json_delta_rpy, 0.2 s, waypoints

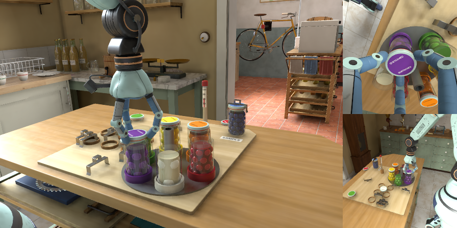R 339 -108 130, 1 0 -100, 100 1 1, 51, tips 0 -32 146, 30 17 146, -29 17 146. Base. Camera -143 -511 366, 81 51 -30, 52 -85 -4

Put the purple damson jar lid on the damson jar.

{"arm": {"position": {"x": -0.1, "y": 0.6, "z": -4.9}, "grip": 0.25, "thumb": {"thumb_x": 0.0, "thumb_y": 9.7, "thumb_z": -3.2}, "index": {"index_x": -12.5, "index_y": -7.7, "index_z": -3.8}, "middle": {"middle_x": 11.4, "middle_y": -6.8, "middle_z": -3.6}}, "base": {"forward": 0.1, "left": 0.0, "turn_left": 0.0}}
